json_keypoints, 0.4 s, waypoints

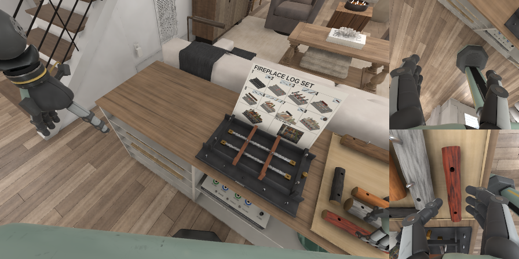R 250 -568 85, 1 0 -100, -89 45 -1, 46, tips 0 -32 145, 23 31 147, 0 31 147, -23 31 147. L 376 342 383, 0 0 -100, 0 -100 0, 126, tips 0 76 145, 23 -74 147, 0 -74 147, -23 -74 147. Base. Camera 126 5 731, 60 5 -80, 8 -100 0
{"right": {"points": [248.9, -567.2, 205.3, 278.8, -582.4, 85.5, 220.2, -552.6, 85.1], "thumb": [0.0, -32.4, 144.6], "index": [23.0, 30.8, 146.6], "middle": [0.0, 31.1, 146.8], "ring": [-23.0, 31.1, 146.8]}, "left": {"points": [376.0, 341.8, 502.6, 375.8, 268.9, 382.6, 375.8, 415.0, 382.7], "thumb": [0.0, 75.7, 144.9], "index": [23.0, -74.0, 146.6], "middle": [0.0, -74.0, 146.6], "ring": [-23.0, -74.0, 146.6]}, "base": [0.0, 0.0, 0.000]}

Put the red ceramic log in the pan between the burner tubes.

{"right": {"points": [252.1, -564.6, 152.7, 281.5, -579.7, 32.7, 222.9, -549.5, 32.7], "thumb": [0.0, -32.0, 145.2], "index": [23.0, 30.9, 146.5], "middle": [0.0, 30.4, 146.8], "ring": [-23.0, 31.2, 146.8]}, "left": {"points": [376.2, 341.9, 502.6, 375.9, 268.9, 382.6, 375.9, 415.0, 382.6]}, "base": [0.1, 0.1, 0.000]}
